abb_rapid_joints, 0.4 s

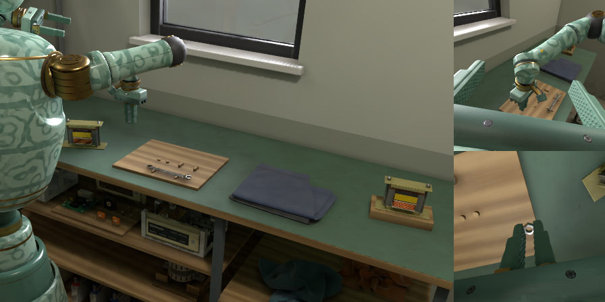R joints 108 39 -118 101 -108 80 -133, 486 -206 144, 1 -1 -100, 19 98 0, 12. L joints 113 50 -87 136 61 -27 -126, 400 -11 472, 38 -91 -18, -92 -35 -15, 110. Torso joints 342. Base. Camera -1065 -927 815, 89 20 -42, 25 -97 7
T_ROB_R: MoveAbsJ [108.0,39.0,-118.1,100.5,-108.3,80.5,-133.4], vmax, fine, tool0;
T_ROB_R: g_MoveTo 12.0;
T_ROB_L: MoveAbsJ [112.8,50.2,-87.1,135.8,60.6,-26.7,-126.4], vmax, fine, tool0;
T_ROB_L: g_MoveTo 110.0;
Set_torso [341.6];
Set_base [0.0,0.0,0.0];

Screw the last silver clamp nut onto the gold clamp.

T_ROB_R: MoveAbsJ [106.3,26.8,-116.0,93.2,-105.4,80.6,-146.1], vmax, fine, tool0;
T_ROB_R: g_MoveTo 0.2;
Set_base [0.1,0.0,0.0];
